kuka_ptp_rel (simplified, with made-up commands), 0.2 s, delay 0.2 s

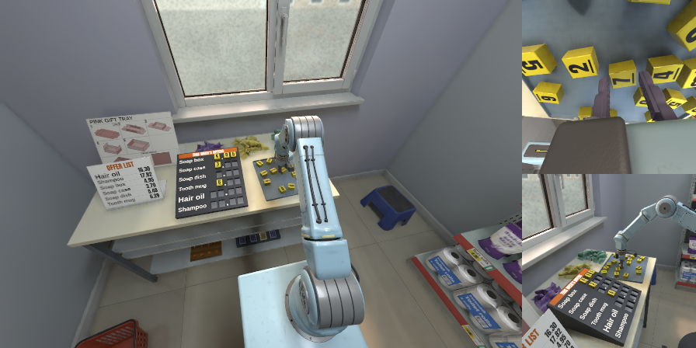R joints 7 58 -1 78 -12 51 -48, 671 -82 38, 0 0 -100, 43 -90 0, 38. Torso joints 524. Camera 19 168 732, 67 -14 -73, -21 -98 0

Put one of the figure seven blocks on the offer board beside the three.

PTP_REL {A1 0.00, A2 0.13, A3 0.02, A4 -0.03, A5 0.02, A6 -0.12, A7 0.03}
GRIP(0.4)
